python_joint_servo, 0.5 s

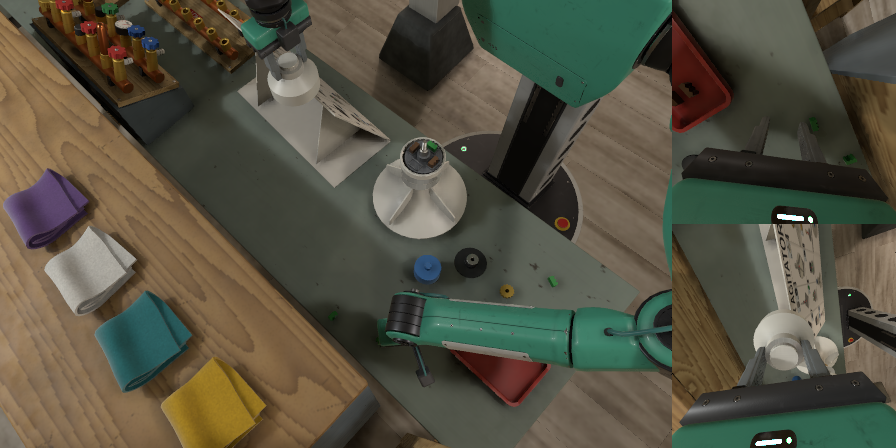R joints 112 68 -99 125 -76 94 -28, 446 -312 362, -1 1 -100, -100 8 1, 51. L joints 84 30 -114 86 -94 63 -71, 617 167 55, 0 0 -100, 78 -62 -1, 42. Torso joints 659. Camera 757 266 1076, -19 -35 -92, -72 68 -11
right.servo_j([1.955, 1.182, -1.731, 2.188, -1.332, 1.646, -0.489])
right.gripper.move(0.051)
left.servo_j([1.466, 0.526, -1.983, 1.501, -1.638, 1.105, -1.233])
left.gripper.move(0.042)
torso.move(0.659)

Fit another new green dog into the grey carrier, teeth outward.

right.servo_j([1.957, 1.181, -1.730, 2.188, -1.329, 1.648, -0.489])
right.gripper.move(0.041)
left.servo_j([1.443, 0.393, -1.969, 1.317, -1.580, 1.108, -2.097])
torso.move(0.658)
